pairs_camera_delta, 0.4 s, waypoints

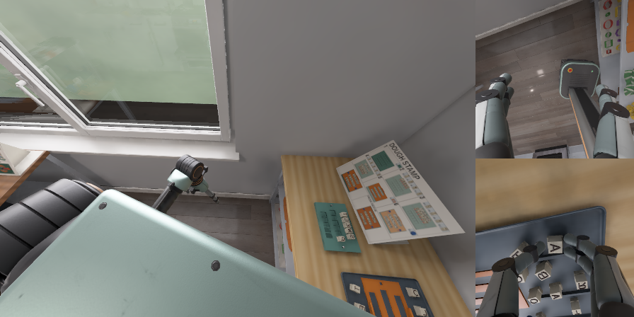R 677 767 447, 0 58 81, -23 79 -56, 28, tips 0 -23 146, 12 22 147, -12 22 146. L -162 167 729, 0 58 81, 92 32 -23, 126, tips 0 75 145, 12 -74 147, -12 -74 147. Base. Camera 844, 0 -58 -81

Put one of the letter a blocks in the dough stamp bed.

R: position x=+0 y=+0 z=+0 grip=-11 thumb thumb_x=+0 thumb_y=+6 thumb_z=+0 index index_x=+0 index_y=-5 index_z=+0 middle middle_x=+0 middle_y=-5 middle_z=+0 | L: position x=+0 y=+0 z=+0 rotation rx=-0.1 ry=+0.0 rz=+0.0 | base forward=+0 left=+0 turn_left=+0.0
